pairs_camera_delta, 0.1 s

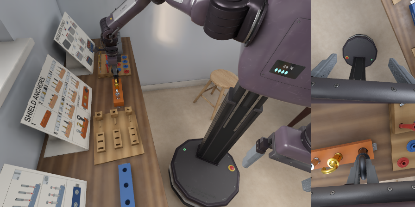R -243 -192 983, -5 67 75, -11 -74 66, 11. L 259 149 348, -5 66 75, -92 -32 23, 110. Base. Camera 730, 5 -66 -75

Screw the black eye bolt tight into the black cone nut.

R: position x=+0 y=+0 z=+0 rotation rx=+0.0 ry=+0.5 rz=+0.9 grip=-11 | L: position x=+0 y=+0 z=+0 rotation rx=+0.0 ry=-0.1 rz=+0.0 | base forward=+0 left=+0 turn_left=+0.0
